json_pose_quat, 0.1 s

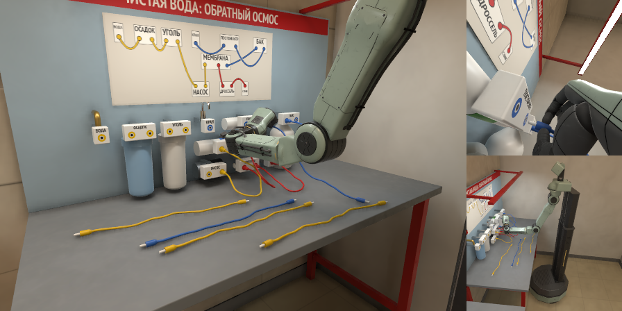R 607 -365 240, 17 -91 -37, -15 -39 91, 2, tips 23 40 128, 24 68 131, 8 54 76, -13 52 67. Base. Camera -41 609 396, 64 -73 -24, -76 -65 -1
{"arm": {"position": [0.607, -0.365, 0.240], "rotation": [0.550, 0.827, -0.015, 0.113], "gripper": 0.002, "thumb": [0.023, 0.040, 0.128], "index": [0.024, 0.068, 0.131], "middle": [0.008, 0.054, 0.076], "ring": [-0.013, 0.052, 0.067]}, "base": [0.000, 0.000, 0.000]}

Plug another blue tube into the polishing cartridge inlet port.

{"arm": {"rotation": [0.550, 0.827, -0.015, 0.112], "gripper": 0.000, "thumb": [0.023, 0.046, 0.126], "index": [0.025, 0.062, 0.128], "middle": [0.008, 0.053, 0.076]}}
